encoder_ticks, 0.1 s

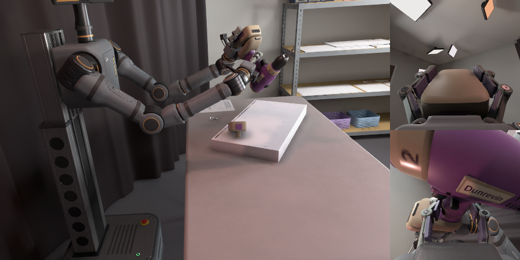R joints 45 -5 70 81 -55 46, 729 10 1122, 52 84 18, -24 34 -91, 49. L joints 45 -7 70 130 -47 80, 699 42 1251, 38 -53 76, -82 -56 2, 90. Torso joints 640. Camera 469 -1220 1357, -1 92 -39, 100 -2 -6
2559,1994,2849,2975,1418,2575,49,2561,1969,2840,3526,1515,2953,90,640

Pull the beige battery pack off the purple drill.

2559,1994,2854,2965,1408,2567,33,2560,1967,2843,3527,1516,2951,81,641
